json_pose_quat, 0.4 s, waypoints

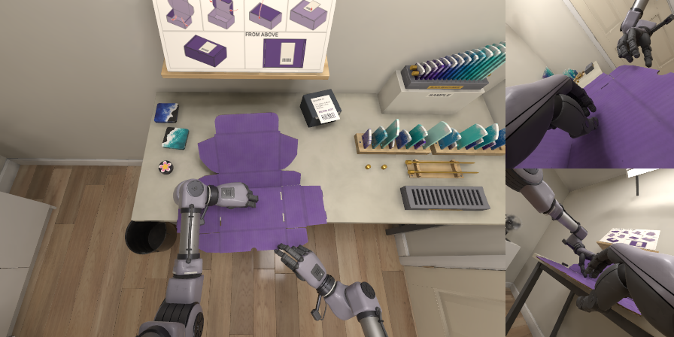R 228 -95 862, 47 68 -57, 49 34 81, 46, tips 15 16 125, 23 77 125, 5 77 125, -11 40 66, -27 38 59. L 393 14 871, 4 -43 -90, -5 90 -43, 10, tips 16 -36 123, 22 -61 125, 5 -61 125, -11 -40 66, -27 -38 60. Base. Head 0 69. Camera 218 0 1662, 36 0 -93, 0 -100 0
{"right": {"position": [0.228, -0.095, 0.862], "rotation": [0.092, 0.351, 0.813, 0.456], "gripper": 0.046, "thumb": [0.015, 0.016, 0.125], "index": [0.023, 0.077, 0.125], "middle": [0.005, 0.077, 0.125], "ring": [-0.011, 0.040, 0.066], "little": [-0.027, 0.038, 0.059]}, "left": {"position": [0.393, 0.014, 0.871], "rotation": [0.014, -0.027, 0.975, -0.218], "gripper": 0.010, "thumb": [0.016, -0.036, 0.123], "index": [0.022, -0.061, 0.125], "middle": [0.005, -0.061, 0.125], "ring": [-0.011, -0.040, 0.066], "little": [-0.027, -0.038, 0.060]}, "base": [0.000, 0.000, 0.000], "head": [-0.001, 1.201]}

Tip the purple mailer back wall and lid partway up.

{"right": {"position": [0.231, -0.089, 0.861], "rotation": [0.091, 0.351, 0.813, 0.455], "gripper": 0.047, "ring": [-0.011, 0.040, 0.067], "little": [-0.027, 0.037, 0.060]}, "left": {"position": [0.381, 0.016, 0.857], "rotation": [0.005, -0.029, 0.976, -0.216], "gripper": 0.044, "thumb": [0.024, -0.003, 0.126], "little": [-0.027, -0.038, 0.059]}}
